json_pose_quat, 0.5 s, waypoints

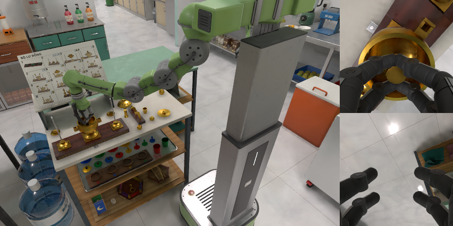R 390 -464 233, 22 -10 -97, 42 91 0, 45, tips 18 -31 147, 18 31 147, -18 30 147, -18 -31 147. L 458 625 143, 0 0 -100, -83 -56 0, 0, tips 19 3 145, 18 -6 146, -18 -4 146, -18 5 146. Base. Camera -589 724 901, 68 -41 -61, -53 -85 -3
{"right": {"position": [0.390, -0.464, 0.233], "rotation": [0.120, 0.213, 0.969, -0.027], "gripper": 0.045, "thumb": [0.018, -0.031, 0.147], "index": [0.018, 0.031, 0.147], "middle": [-0.018, 0.030, 0.147], "ring": [-0.018, -0.031, 0.147]}, "left": {"position": [0.458, 0.625, 0.143], "rotation": [0.001, 0.885, -0.466, 0.002], "gripper": 0.000, "thumb": [0.019, 0.003, 0.145], "index": [0.018, -0.006, 0.146], "middle": [-0.018, -0.004, 0.146], "ring": [-0.018, 0.005, 0.146]}, "base": [0.000, 0.000, 0.000]}

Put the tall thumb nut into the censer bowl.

{"right": {"position": [0.390, -0.463, 0.234], "rotation": [0.120, 0.213, 0.969, -0.024], "gripper": 0.046, "middle": [-0.018, 0.031, 0.147]}, "left": {"position": [0.458, 0.622, 0.143], "rotation": [0.000, 0.884, -0.467, 0.003], "thumb": [0.018, -0.026, 0.125], "index": [0.018, 0.036, 0.112], "middle": [-0.018, 0.037, 0.111], "ring": [-0.018, -0.037, 0.112]}}
